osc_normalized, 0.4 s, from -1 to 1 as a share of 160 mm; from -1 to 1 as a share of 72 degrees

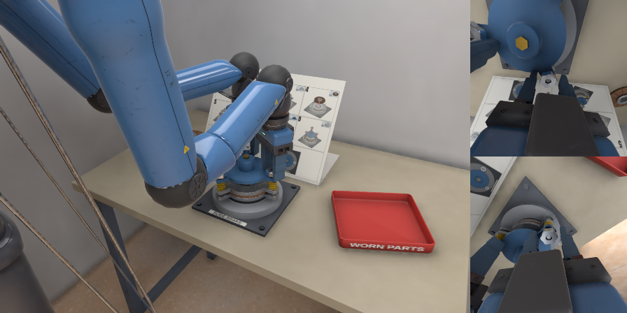R 447 -189 119, 0 0 -100, -46 -89 0, 45. L 498 -67 119, 0 0 -100, -4 100 0, 45. Base. Camera -140 -574 586, 65 56 -52, 63 -77 -4

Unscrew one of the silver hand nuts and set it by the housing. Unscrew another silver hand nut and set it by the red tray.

[0.000, 0.001, 0.004, 0.000, 0.000, -0.023, 1.00, 0.000, 0.000, 0.000, 0.001, 0.001, -0.020, 1.00, 0.000, 0.000, 0.000]
